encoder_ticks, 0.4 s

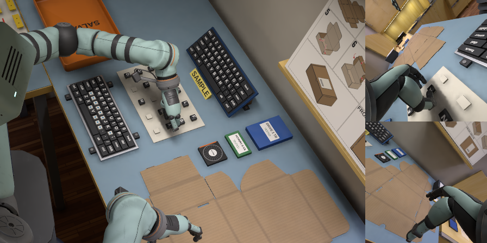R joints 71 96 -38 139 -131 92 -140, 446 -260 202, 0 0 -100, 100 0 0, 81, tips 13 -10 103, 18 89 104, 3 90 105. L joints 56 48 -33 88 113 -88 -19, 558 163 21, 0 0 -100, -17 98 0, 11, tips 14 -23 90, 14 -57 91, 5 -36 62. Torso joints 160. Base. Camera 238 -795 1393, 21 56 -80, 96 -26 7
2853,3145,1621,3626,552,3096,451,81,13,-10,103,18,89,104,3,90,105,2691,2598,1671,3054,3334,1050,1836,11,14,-23,90,14,-57,91,5,-36,62,160,0,0,2048

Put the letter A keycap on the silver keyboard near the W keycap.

2852,3145,1621,3625,552,3095,451,81,13,-10,103,18,89,104,3,90,105,2683,2586,1670,3039,3315,1062,1818,12,14,-23,90,14,-57,92,5,-36,62,160,0,0,2048
